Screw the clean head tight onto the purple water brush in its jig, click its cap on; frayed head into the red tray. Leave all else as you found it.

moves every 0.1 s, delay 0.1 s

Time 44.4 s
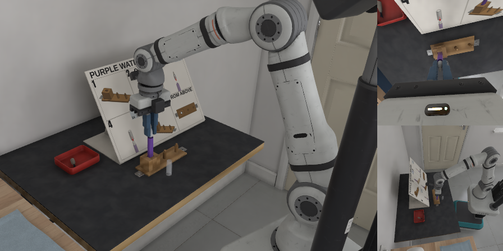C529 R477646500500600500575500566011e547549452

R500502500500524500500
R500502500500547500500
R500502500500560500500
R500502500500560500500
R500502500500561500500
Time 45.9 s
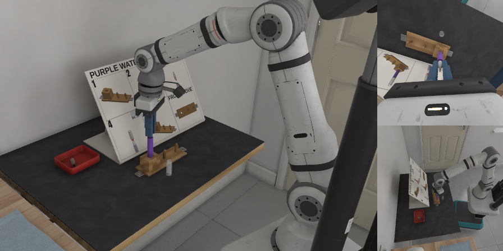C529 R477646500500600500460500408011e547549451

R500502499500561500500
R500502499500561500500
R499501500499561500500
R499501500499561500500
R500501500500561500500
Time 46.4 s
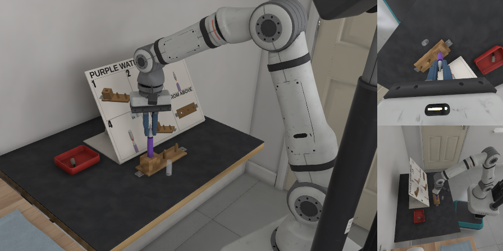C529 R477646500500600500401500489011e547549451

R500501500500560500500
R500501500500560500500
R500501500500561500500
R500501500500561500500
R500500500500561500500
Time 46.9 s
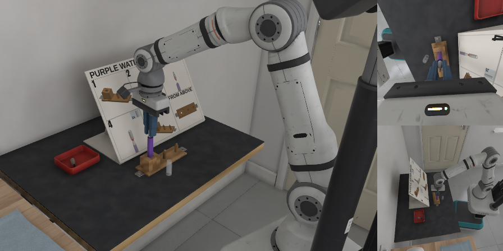C529 R477646500500600499440501580011e547549452

R500500500500560500500
R500500500500560500500
R500500500501556500514
R500500500500537500509
R500500500500516500500
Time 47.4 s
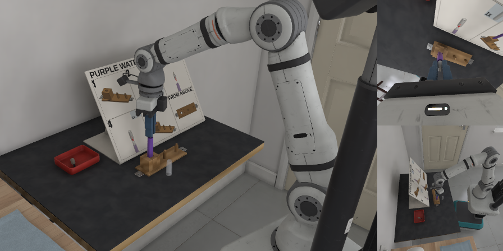C529 R477646500500600500535500594012e547549452

hold
R500500500500496500500
R500500500500476500500
R500500500500455500500
R500500500500443500500
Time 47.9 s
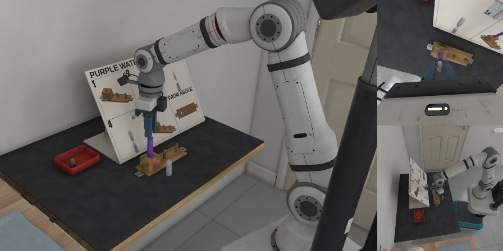C529 R477646500500600499522501598020e547549452

R500499499500440500500
R500499500500440500500
R500500500500440501500
R500500500500440501500
R500500500500439500500
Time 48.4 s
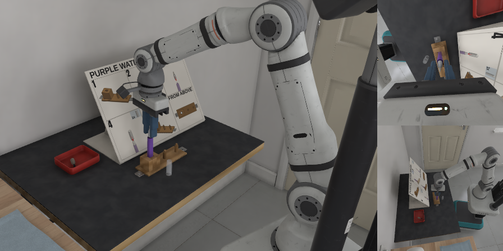C529 R477646500500600500428500569020e547549452

R500500500500439500500
R500500500500440500500
R500500500500440500500
R500499500500440500500
R500500500500440500500
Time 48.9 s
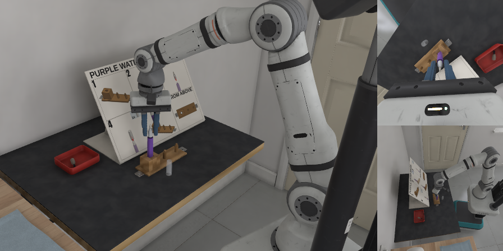C529 R477646500500600500404500472020e547549452

R500500500500440500500
R501500500500440500500
R500500500500440500500
R500500500500440500500
R500500500500439500500
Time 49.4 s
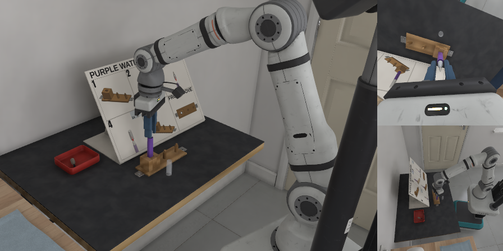C529 R477646500500600500476500403020e547549452

R500500500500439500500
R500499500500440500500
R500499500500440501500
R500500499500440501500
R501500500500440500500
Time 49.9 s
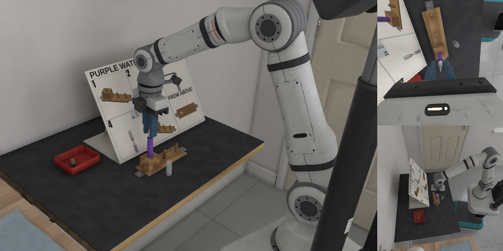C529 R477646500500600500572500431020e547549452

R500500500500440500500
R500500500500440500500
R500500500500440500500
R500500500500439500500
R500500500500443500500
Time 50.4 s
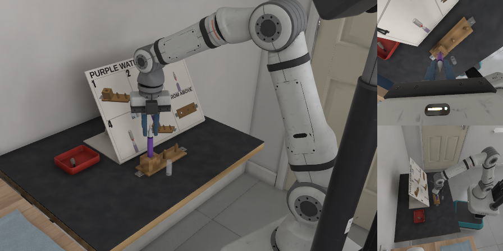C529 R477646500500600500596500527020e547549452

R500500500500463501500
R500499500500485501500
hold
R500500500500500500500
hold
R500500499500500500480
hold
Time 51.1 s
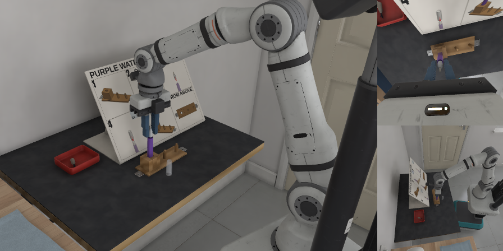C529 R477646500500600500576500565020e547549452

hold
hold
hold
hold
R501500500500512500500
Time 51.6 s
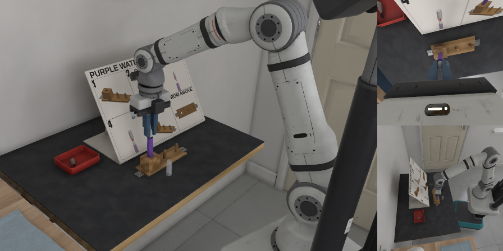C529 R477646500500600500576500565011e547549451

R501500500500535500500
R500500500500553499500
R500500500500559499500
R500500500500560499500
R501500500500560500500
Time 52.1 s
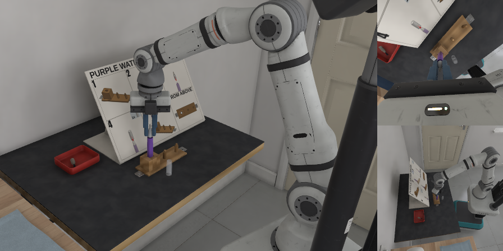C529 R477646500500600500600500500011e547549452

R500500500500560500500
R500500500500560500500
R500500500499560500500
R500500500499560500500
R500500500499561500500
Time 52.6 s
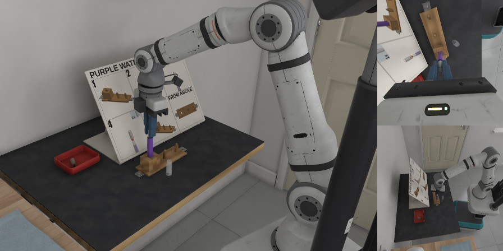C529 R477646500500600500550500414011e547549451

R500500499500561499500
R500500499500560500500
R500500500500560500500
R500500500499560500500
R500500500499560500500
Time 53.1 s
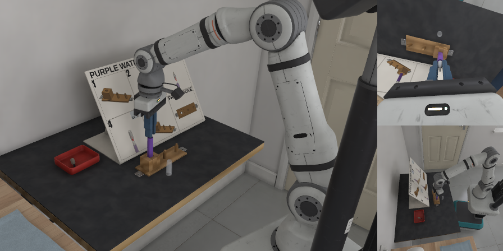C529 R477646500500600500450500413011e547549451

R500500500500560500500
R500500500500561500500
R500500500500561500500
R500500500500560500500
R500500500500560500500
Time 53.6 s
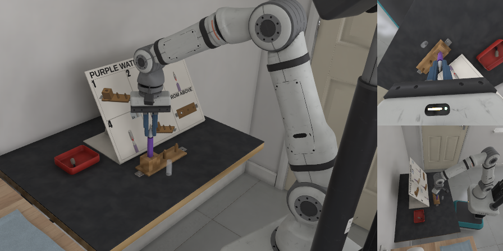C529 R477646500501600499400501500011e547549452

R499500500500560500500
R500500500500560500500
R500500500501560500500
R500500500501560500500
R500500500501560500500
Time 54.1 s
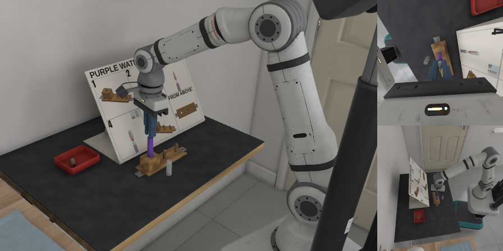C529 R477646500500600499449501586011e547549452

R500500500500561500500
R500500500500561500500
R500500500500548500515
R500500500501525500509
hold
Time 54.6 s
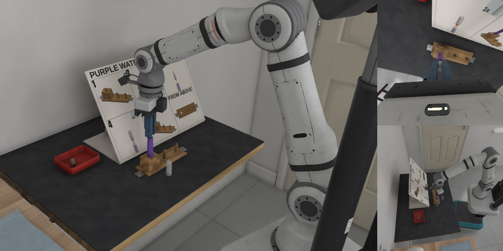C529 R477646500500600499539501592011e547549452

R500500500500501500500
hold
hold
R500499500500487500500
R500499500500465500500
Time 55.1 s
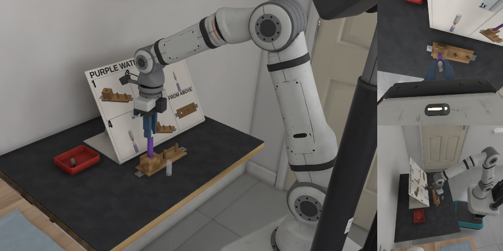C529 R477646500500600499541501591020e547549452

R500500500500447500500
R500500500500441500500
R500500500500440500500
R500500500500440500500
R500500500500439500500
